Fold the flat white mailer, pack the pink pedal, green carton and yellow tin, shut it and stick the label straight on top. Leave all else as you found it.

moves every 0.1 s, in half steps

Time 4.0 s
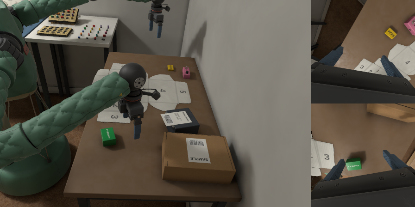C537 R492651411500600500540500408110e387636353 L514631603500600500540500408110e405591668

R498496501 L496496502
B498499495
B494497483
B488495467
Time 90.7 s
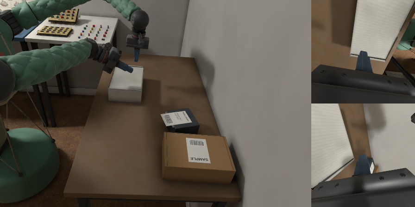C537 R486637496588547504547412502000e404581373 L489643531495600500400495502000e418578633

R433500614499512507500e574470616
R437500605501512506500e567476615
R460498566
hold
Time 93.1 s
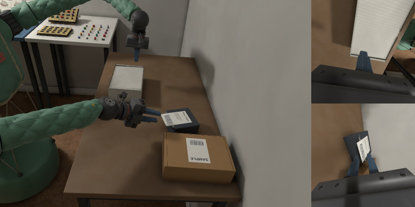C537 R519653430590535527533406510024e371607339 L489644531495600500400495502000e418578634

R502520504
hold
hold
hold
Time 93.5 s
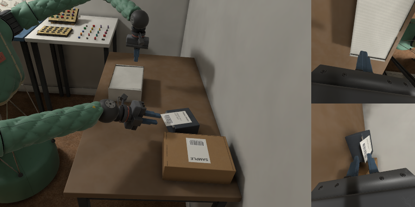C537 R519656430590534527533406510024e372609339 L489643531495600500400495502000e418578634

hold
hold
R499496503
hold
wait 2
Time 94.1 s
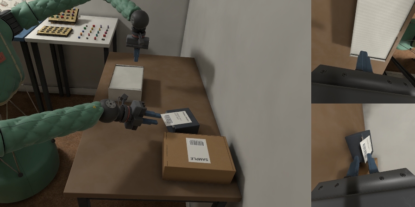C537 R519656430590535527533406510024e372609339 L489643531495600500400495502000e418578634

R525500513
R548502520500500500496e560496537
R544500520e552492534
R525496511
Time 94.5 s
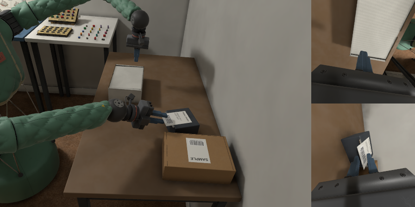C537 R527657433590535527533406510020e379607343 L490644531495600500400495502000e418578634

hold
hold
R496496502500500500480
hold
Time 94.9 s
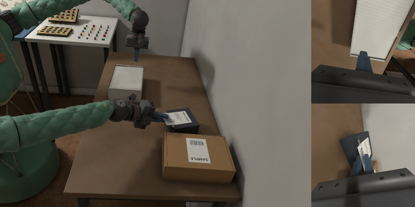C537 R528656433590535527533406510002e380607344 L489643531495600501400495502000e418578634

hold
hold
hold
hold
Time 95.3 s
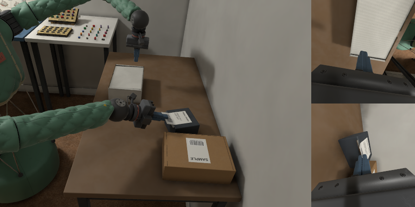C537 R528656433590534527532406510000e380608344 L489643531495600500400495502000e418578634

R502478504
R502450505
R498418505
R484412507
